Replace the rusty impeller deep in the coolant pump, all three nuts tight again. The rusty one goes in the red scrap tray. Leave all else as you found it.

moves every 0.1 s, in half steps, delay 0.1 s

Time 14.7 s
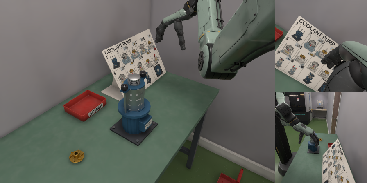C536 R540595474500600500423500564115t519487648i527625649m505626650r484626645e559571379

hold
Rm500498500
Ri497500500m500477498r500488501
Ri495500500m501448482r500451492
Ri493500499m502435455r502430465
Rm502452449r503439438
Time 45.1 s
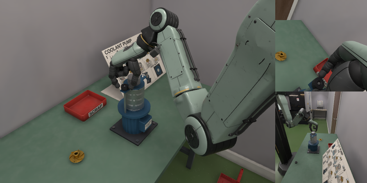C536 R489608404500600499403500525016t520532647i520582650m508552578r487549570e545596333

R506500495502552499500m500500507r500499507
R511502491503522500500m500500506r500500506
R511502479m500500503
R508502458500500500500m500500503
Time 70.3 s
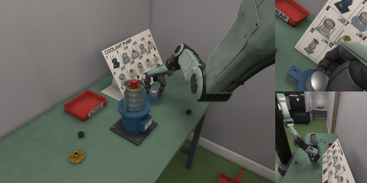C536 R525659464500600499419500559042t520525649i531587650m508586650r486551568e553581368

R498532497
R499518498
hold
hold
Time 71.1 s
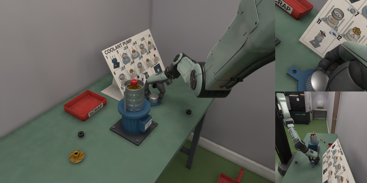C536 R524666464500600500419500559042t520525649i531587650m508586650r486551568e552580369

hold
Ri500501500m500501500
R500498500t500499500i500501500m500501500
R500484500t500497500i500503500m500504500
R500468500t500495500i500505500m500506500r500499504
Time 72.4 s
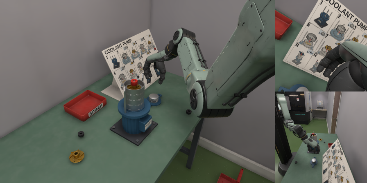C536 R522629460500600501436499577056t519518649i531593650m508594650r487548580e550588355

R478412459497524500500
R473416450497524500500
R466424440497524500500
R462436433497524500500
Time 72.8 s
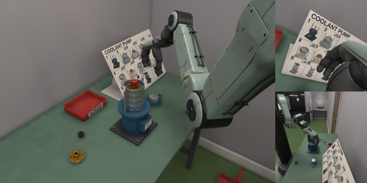C536 R517612451500600501449499586056t519518649i531593650m508594650r487548580e548590350

R459446425499522498500
R456458418499522498500
R454470416498524501500
R454478419498524501500
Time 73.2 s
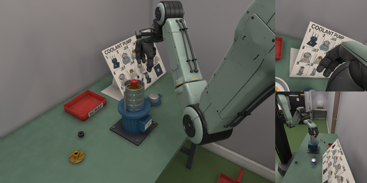C536 R508601434500600501466499594056t519518649i531593650m508594650r487548580e544593340

R460486427497522500500
R466494438497522500500
R474498454497524500500
R480500468497524500500
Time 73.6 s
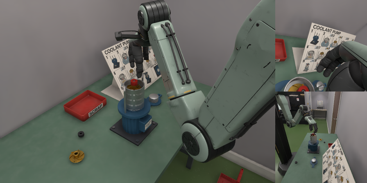C536 R500598418500600501486499599056t519518649i531593650m508594650r487548580e541596330

R488500481497514500500
hold
R500500500500500500500
hold
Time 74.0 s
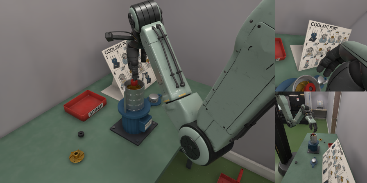C536 R498598415500600500492500600056t519518649i531593650m508594650r487548580e541596329

Rt500501500i500499500m500499500
R499506498t500505500i500495500m500496500
R499516498t500508500m500492500
R500524500t500505500i500495500m500495500
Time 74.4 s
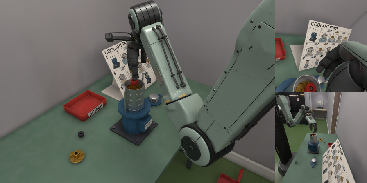C536 R498599415500600500492500600051t519521649i531591650m508591650r487548580e541596329

R500528500t500504500i500495500m500495500
R502528499t500504500i500495500m500496500
R500528500
R500524500t500502500m500499500
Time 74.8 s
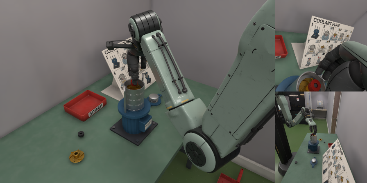C536 R498606415500600500492500600037t519528649i530584650m508584650r487548580e543597325

R500518500t501509498i500495499m500495499r500500498
R500510500t500501500i500499500m501500500r499500500
Rr500500501
Rm500502501r500500501
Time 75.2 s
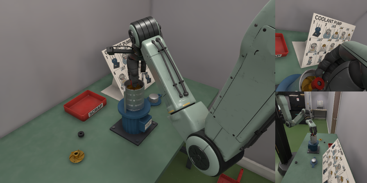C536 R498609415500600500492500600031t520532648i531581650m508582649r486548579e544597323

Ri500501500
Rt500501500i500499500m500499500
R499502498t500505500i500495500m500495500
Rm500494500
R500502500t500505500i500495500m500495500
Rt500504500i500495500m500494500
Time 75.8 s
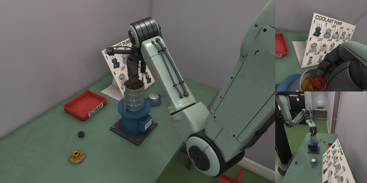C536 R498609415500600500492500600026t520534649i531578650m508579650r487548580e544597323

Rt500504500i500495500m500499500
Rt500504499i500497499m500497499
Rt502525491i498488495m499488494r500500498
Rt505543480i497478491m499478489r500500496
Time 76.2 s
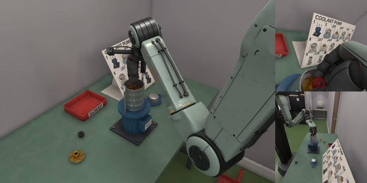C536 R498609415500600500492500600020t520537648i531576650m508576650r487548579e544597323

R500500500500476500500t506544478i496477491m498477489
R500498500500444500500t506544478i496476491m498477489r500500496
R500498500500430500500t506546476i495475490m498475488r500500497
R501498502500428500500t506549473i496472488m501475487r500500497
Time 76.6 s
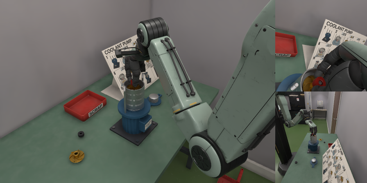C536 R498610415500600500459500591015t522540648i531574650m503574649r487548574e546597323

R502498503500428500500t505548473r500501497
R502498503498426501500t503547474r500501497
R499498506498424501500t500545474i493476489m506477487r500501497
R498498507500420500500
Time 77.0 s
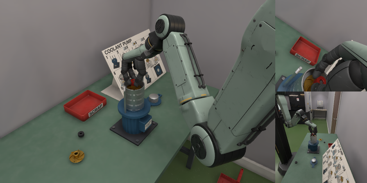C536 R499610414500600500416500555010t525543647i534571649m501573649r487549571e547596331

R497498505500414500500t499545475r500501497
R499498506498430501500
R502498509498466501500
Rt497546474i499478490r500501499
